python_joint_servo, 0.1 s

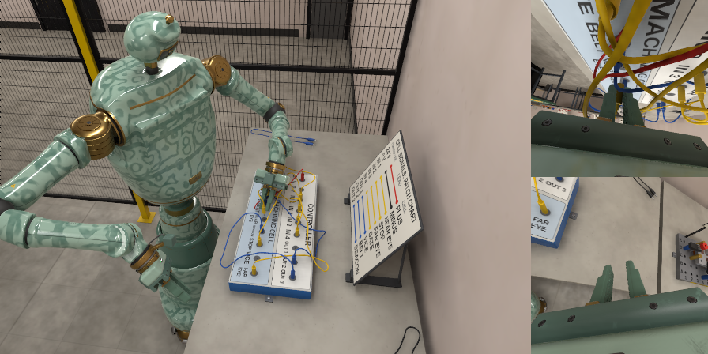R joints 81 83 -95 123 -144 45 -12, 479 -347 187, 68 18 -71, 66 -55 50, 22. L joints 30 40 -46 117 -136 73 -44, 402 72 104, 18 -67 -72, 96 26 0, 12. Torso joints 408. Base. Camera 961 -602 1024, -47 58 -67, 79 62 -2
right.servo_j([1.414, 1.450, -1.659, 2.153, -2.517, 0.780, -0.204])
right.gripper.move(0.022)
left.servo_j([0.532, 0.701, -0.800, 2.039, -2.365, 1.269, -0.774])
left.gripper.move(0.012)
torso.move(0.408)
base.move(0.000, 0.000, 0.000)

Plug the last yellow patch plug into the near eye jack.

left.servo_j([0.529, 0.698, -0.802, 2.034, -2.367, 1.263, -0.777])
left.gripper.move(0.000)
